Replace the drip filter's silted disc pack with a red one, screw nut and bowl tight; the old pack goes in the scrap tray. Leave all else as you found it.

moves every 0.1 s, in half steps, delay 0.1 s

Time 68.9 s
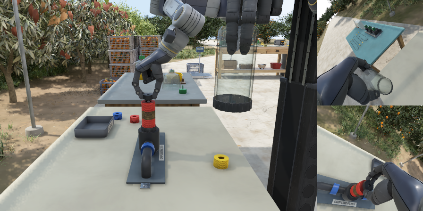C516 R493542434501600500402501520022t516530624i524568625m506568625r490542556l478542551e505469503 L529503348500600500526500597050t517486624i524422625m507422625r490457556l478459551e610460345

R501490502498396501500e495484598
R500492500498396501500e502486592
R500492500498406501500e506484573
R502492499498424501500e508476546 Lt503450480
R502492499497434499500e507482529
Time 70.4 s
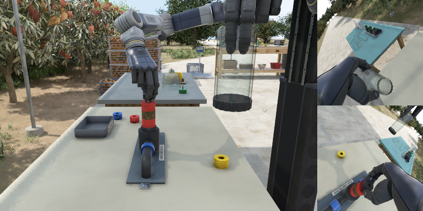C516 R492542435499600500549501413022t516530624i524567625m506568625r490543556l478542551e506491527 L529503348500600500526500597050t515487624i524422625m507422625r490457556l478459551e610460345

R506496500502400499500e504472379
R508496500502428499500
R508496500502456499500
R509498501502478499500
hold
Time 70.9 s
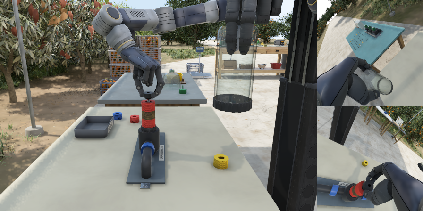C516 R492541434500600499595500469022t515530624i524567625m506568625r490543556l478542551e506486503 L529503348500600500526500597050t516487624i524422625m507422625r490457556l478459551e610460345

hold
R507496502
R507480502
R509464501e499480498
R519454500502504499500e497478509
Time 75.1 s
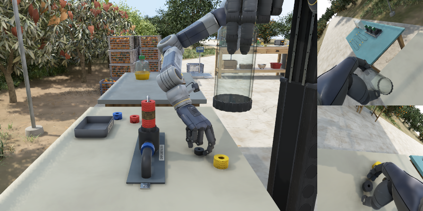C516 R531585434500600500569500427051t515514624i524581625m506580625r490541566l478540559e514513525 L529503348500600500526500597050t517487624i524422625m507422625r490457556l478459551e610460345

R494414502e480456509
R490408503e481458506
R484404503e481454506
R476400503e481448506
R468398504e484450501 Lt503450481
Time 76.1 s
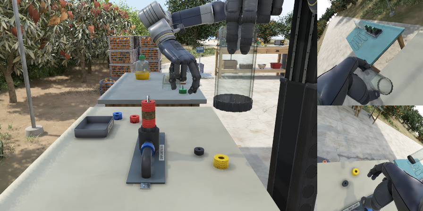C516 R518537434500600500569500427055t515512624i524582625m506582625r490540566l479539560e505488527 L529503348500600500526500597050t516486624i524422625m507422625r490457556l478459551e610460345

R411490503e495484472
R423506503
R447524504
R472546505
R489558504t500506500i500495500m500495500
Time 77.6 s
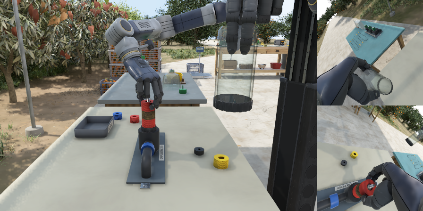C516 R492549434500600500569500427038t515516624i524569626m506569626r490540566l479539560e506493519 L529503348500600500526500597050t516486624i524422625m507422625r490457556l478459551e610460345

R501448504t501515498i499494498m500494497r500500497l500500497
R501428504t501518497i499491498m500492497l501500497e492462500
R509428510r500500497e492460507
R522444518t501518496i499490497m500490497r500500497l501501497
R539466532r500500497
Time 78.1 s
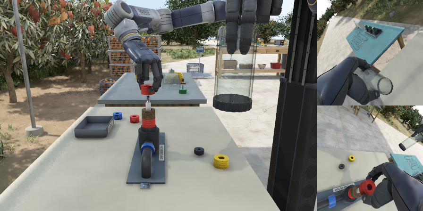C516 R493535434500600500569500427034t515518625i524568625m506568625r490540563l479539557e504486521 L529503348500600500526500597050t516486624i524422625m507422625r490457556l478459551e610460345

R558484545m500491497r500500497l500500498
R570506556t501519496i498491498r500500497l500500498e511510570
R574526561
R570548556
R558572545r500501498l500501499e525544547
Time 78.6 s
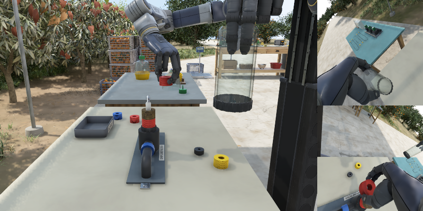C516 R508534446499600500568500427034t515518624i524567625m506568625r490540559l479540553e507487538 L529503348500600500526500597050t516486624i524422625m507422625r490457556l478459551e610460345

R544590534e525546534
R535598525e524548524
R527596521r499501499l500501499e523550514
R522590516e522546510
R515576514e518536505
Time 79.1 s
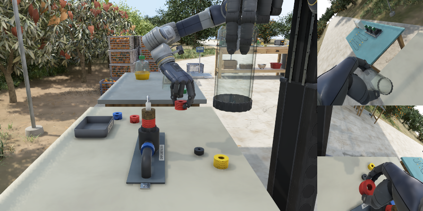C516 R519555455500600500569500427034t515518624i524567625m506568625r490541557l479541552e514500547 L529503348500600500526500597050t516486624i524422625m507422625r490457556l478459551e610460345

R512560511r500502499
R509550508
R506546505
R503546503
R503548503
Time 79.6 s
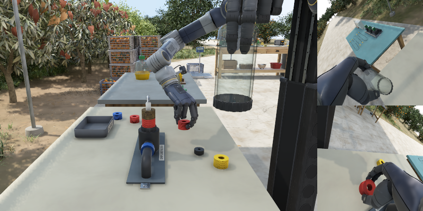C516 R523575457500600500569500427034t515518624i524567625m506568625r490543556l478542551e518509548 L529503348500600500526500597050t516486624i524422625m507422625r490457556l478459551e610460345

R503544501t501509499i500495499m500496499e505516490
R501536502t501500500i500499500m500499500
R501524502t500499500i500502500m500501500
Rt500498500i499503500m500503500
Rt500497500i500504500m500504500
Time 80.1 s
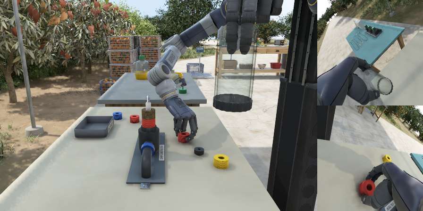C516 R523586457500600500569500427037t515516624i524568626m506568626r490543556l478542551e520514546 L529503348500600500526500597050t516486624i524422625m507422625r490457556l478459551e610460345

Rt500493500i500510500m500511500r500499502l500499501
Rt500495500r500497503l500499503
Rt499500500r500498506l500499503
Rt500502500i500502500r500499504l501499506
R501490502t500501500i500503500m500502500
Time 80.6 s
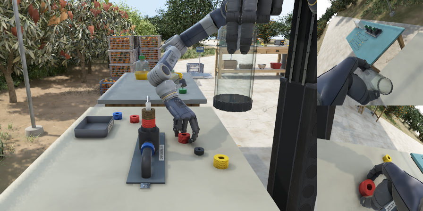C516 R523586457500600500569500427053t515511624i524579626m506579626r490541558l478541553e520514546 L529503348500600500526500597050t516486624i524422625m507422625r490457556l478459551e610460345

R501472502t500499500r500500502l500500503
R501450502500502500500r500500502l500500502
R500428500500504500500m500501500r500500502e485466511
R495416497500506500500r500500502e480458510
R492410494500510500500r500500502l501499501e482458508
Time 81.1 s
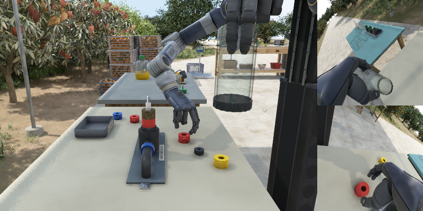C516 R523576457500600500567500426055t515511625i524582626m506582626r490540564l478540559e518509548 L529503348500600500526500597050t516486624i524422625m507422625r490457556l478459551e610460345

R486404490500516500500r500500502e483456507
R481400487500522500500e482454503
R478400482499526498500e482452502
R472402477499532498500e482450495
R462408472500542500500e483450493
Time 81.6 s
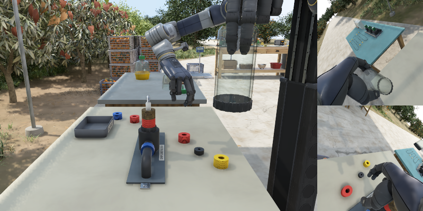C516 R518549454500600500554500416056t515511625i524582626m506582626r490540566l479539560e514496550 L529503348500600500526500597050t516486624i524422625m507422625r490457556l478459551e610460345

R451422463500554500500e481446487
R442444455500564500500e481446479
R434468450500572500500e480450471
R434488451500572500500
R442500455500564500500
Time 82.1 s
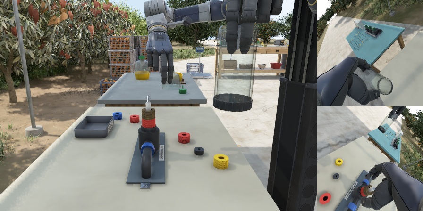C516 R503531442500600500503500400056t515511625i524582626m506582626r490540566l479539560e508481545 L529503348500600500526500597050t516486624i524422625m507422625r490457556l478459551e610460345

R456516468498550501500
R473540481499532503500
R486560494501518502500
R496570499e500532487
R501572502t500505500i500495500m500495500e503532495
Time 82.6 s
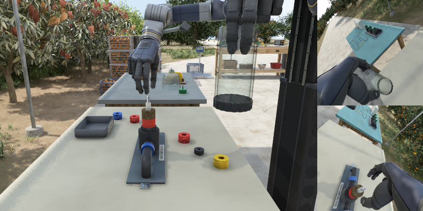C516 R492538434500600500463500407056t515511625i524582626m506582626r490540566l479539560e506481537 L529503348500600500526500597050t516486624i524422625m507422625r490457556l478459551e610460346

R503564503
R503550503t500505500i500495500m500495500
R503536503t500504500i500494500m500495500
R503524503t500504500i500494500m500495500
Rt500504500i500494500m500495500
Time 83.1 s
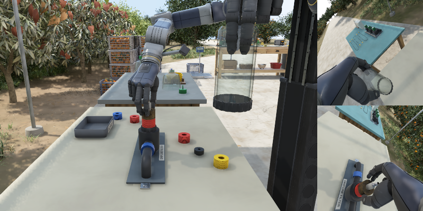C516 R492554434500600500463500407045t515516625i524577626m506577626r490540566l479539560e507489535 L529503348500600500526500597050t516486624i524422625m507422625r490457556l478459551e610460345

Rt500504500i500494500m500495500
R501498502t500499500i500499500m500494500
Rt500505499i499498499m500498499l500500499
R501490502t501512498i499495499m500496498r500500498l500500498
R503472503t501517496i499493498m500495497r500500497l501500497
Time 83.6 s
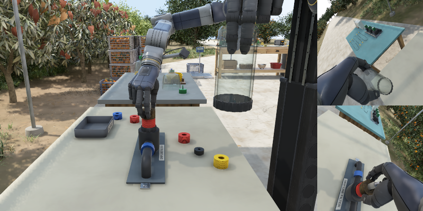C516 R492556434500600500463500407037t515518625i524570626m506570626r490540566l479539560e507490535 L529503348500600500526500597050t516486624i524422625m507422625r490457556l478459551e610460345

R503448503t501513498i499494499r500500497e495468504
R501426502t501513498i499493499m500494499r500500497l501500497e494458502
R501418504m500493499r500500497e495454506
R500420506500502500500t500514497i499492498m500493498r500500497l500500498e497456503
R490434514500508500500r500500497l500500498e500470508
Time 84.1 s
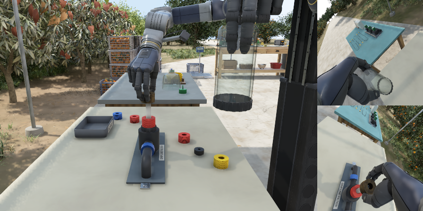C516 R492541434500600500463500407035t515521624i524570626m506571626r490540561l479539556e506481537 L529503348500600500526500597050t516486624i524422625m507422625r490457556l478459551e610460345

R473456527500516500500l500500498e504478520
R458480545499524498500t501515497r500501497l500501498e508482531
R444496562499534498500t501516497
R432510572500542500500m500493498l500501499
R429524575501544502500r499501499l500501499
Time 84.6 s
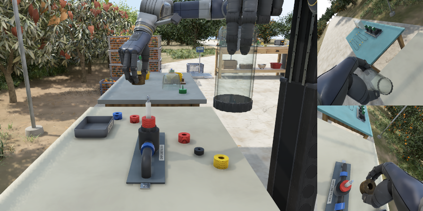C516 R483531443501600500446500416035t515520624i524569625m506570625r490541557l479540553e507475543 L529503348500600500526500597050t516486624i524422625m507422625r490457556l478459551e610460345

R430536572501542502500t501517497e513514527 Le496502499
R435548567500540500500i499492498r500501499l500501499e510520520
R438558563500538500500t501517496r500502499l500501499e509530516
R440564563501536502500t501518496i499491498m500492497e507534510
R441566560501536502500e505536503
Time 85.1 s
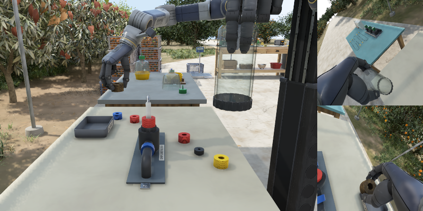C516 R463542462501600500417500444034t515521624i524570625m506571625r490542556l478541551e511480551 L529503348500600500526500597050t516486624i524422625m507422625r490457556l478459551e610460345

R443566560500534500500e503536495
R445568559500534500500e505540494
R443568560501536502500e503538489
R446564555501534502500e501536483
R452556549501530502500e500532479
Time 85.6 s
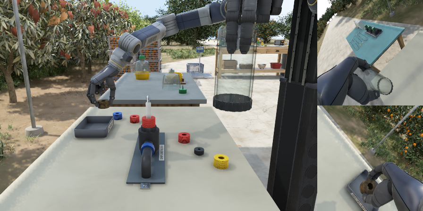C516 R447562478501600500403501475034t515521624i524569625m506571625r490543556l478542551e512490551 L529503348500600500526500597050t516486624i524422625m507422625r490457556l478459551e610460345

R463544541501522502500
R475530529501516502500
R488516516500510500500
R495504506
hold
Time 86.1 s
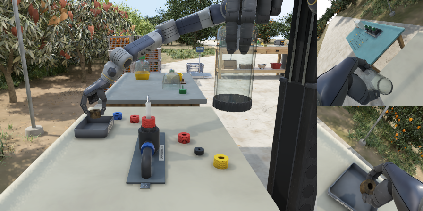C516 R437573488500600500400500494034t515521624i524569625m506571625r490543556l478542551e512496547 L529503348500600500526500597050t516486624i524422625m507422625r490457556l478459551e610460345

hold
hold
hold
R503514501
R503530501
R503540501
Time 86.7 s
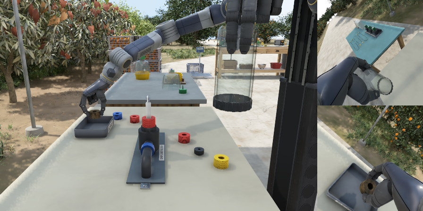C516 R437574488500600500400500495034t515521624i524569625m506571625r490543556l478542551e512497547 L529503348500600500526500597050t516486624i524422625m507422625r490457556l478459551e610460345

R503542501t501514497i499493498m500494498e501520483
R503538501t500505500i500498500m500498500e499516484
R503528501t500499500i500501500m500501500e500514485
R503514501t500498500i500502500m500502500
Rt500497500i500503500m500503500
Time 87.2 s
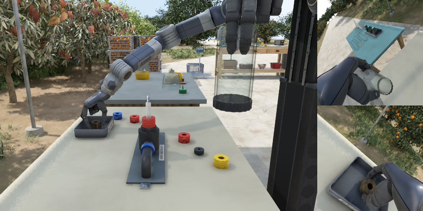C516 R437585488501600500400501495036t515519625i524570626m506572626r490543556l478542551e513502543 L529503348500600500526500597050t516486624i524422625m507422625r490457556l478459551e610460345

Rt500496500i500504500m500504500
Rt500494500i500508500m500507500r500498504l500499504
Rt500496500r500499503l500499503
Ri499504500r500498506l501498506
R503496501t500498500i499503500m500503500r500500504l501499503
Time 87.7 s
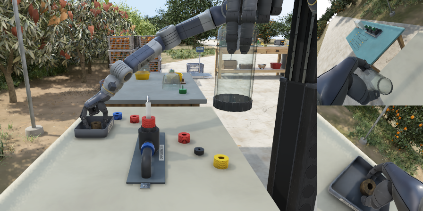C516 R437585488500600500400500495051t515513625i524579625m506579625r490542559l478541554e513503543 L529503348500600500526500597050t516486624i524422625m507422625r490457556l478459551e610460345

R503482501r500500504l500500503
R503464503i500502500r500500502l500500502
R509446508r500500502l501499502
R519438513r500500502l501500501e502468533
R537448524l500500501e511470547
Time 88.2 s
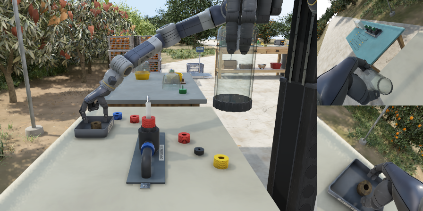C516 R438578488500600500400500495055t515511625i524582625m506582625r490541564l478539558e513500547 L529503348500600500526500597050t516486624i524422625m507422625r490457556l478459551e610460345

R555466535r500499501l500500501e524482557
R571482545e537492566
R581494552e547498569
R586500555e555502569
R586500553e557500562
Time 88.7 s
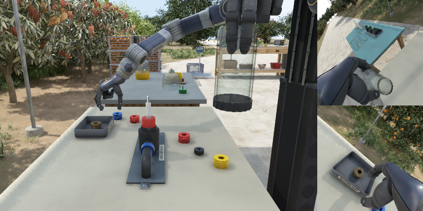C516 R453570499500600500400500495055t515511625i524582625m506582625r490540566l479539560e522495564 L529503348500600500526500597050t516486624i524422625m507422625r490457556l478459551e610460345

R575502546e554500550
R562508537e546502538
R547516529
R534522521
R521526514
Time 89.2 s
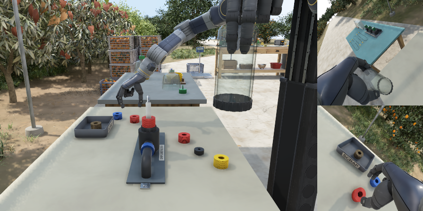C516 R472572510500600500400500495055t515511625i524582625m506582625r490540566l479539560e536496577 L529503348500600500526500597050t516486624i524422625m507422625r490457556l478459551e609460345

R511526509
R505514503
hold
hold
hold
R503500501
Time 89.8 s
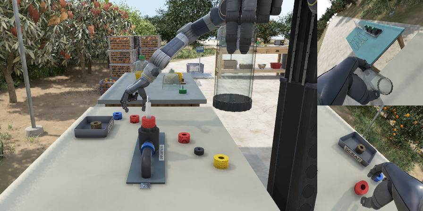C516 R475577512500600500400500495055t515511625i524582625m506582625r490540566l479539560e539499578 L529503348500600500526500597050t516486624i524422625m507422625r490457556l478459551e609460345

R500506500 Lt503450480i497527493m499525492
R497518499
R497528497t500504500i500495500m500495500
R499532498e496518489
R502530499t500505500i500495500m500495500e497516490
